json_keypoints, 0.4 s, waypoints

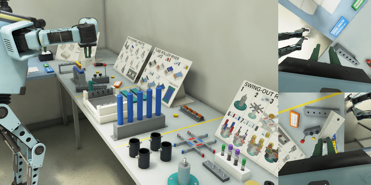R 467 -227 1031, 7 16 -98, -93 38 -1, 15. L 419 267 993, -1 1 -100, 100 1 -1, 30. Base. Camera -666 -1689 1508, 69 61 -38, 66 -75 0
{"right": {"points": [458.9, -245.6, 1149.4, 483.5, -233.2, 1031.3, 451.1, -220.0, 1031.1]}, "left": {"points": [420.2, 265.9, 1112.9, 443.8, 267.3, 992.6, 393.5, 266.6, 993.2]}, "base": [0.0, 0.0, 0.000]}

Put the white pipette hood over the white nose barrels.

{"right": {"points": [493.6, -173.5, 1164.0, 500.7, -150.9, 1046.0, 480.9, -153.4, 1046.0]}, "left": {"points": [419.8, 266.1, 1113.1, 443.5, 267.3, 992.8, 393.2, 266.6, 993.5]}, "base": [0.1, -0.2, 0.000]}
